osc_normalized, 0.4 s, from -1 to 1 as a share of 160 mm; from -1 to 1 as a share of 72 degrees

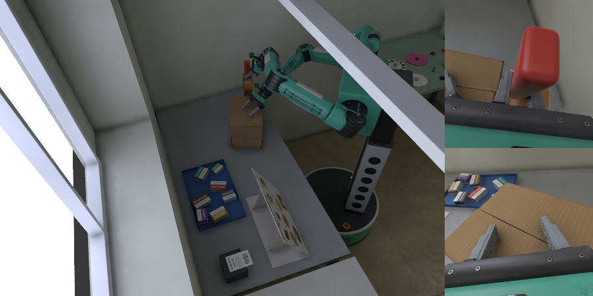R 645 23 223, 54 70 -47, 79 -61 0, 70. L 701 -156 355, 70 10 -71, 24 -97 10, 22. Base. Camera 187 1477 1635, 27 -60 -75, -94 -32 -8

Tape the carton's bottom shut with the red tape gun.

[0.002, -0.002, -0.001, 0.000, 0.000, 0.000, -0.28, -0.010, 0.059, -0.010, 0.000, 0.000, 0.000, 1.00, 0.000, 0.000, -0.001]
